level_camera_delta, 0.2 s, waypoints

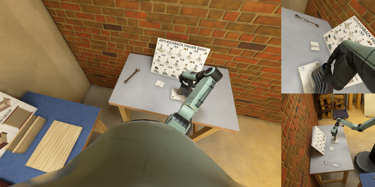R 319 728 531, 0 100 -1, -43 1 90, 2, tips 22 40 127, 24 70 130, 8 52 83, -13 48 74. Base. Camera 1709, 0 85 53, 100 0 0

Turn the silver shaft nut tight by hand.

R500500498501537500498t501509497i501490495m500500496r500501497 B499500500
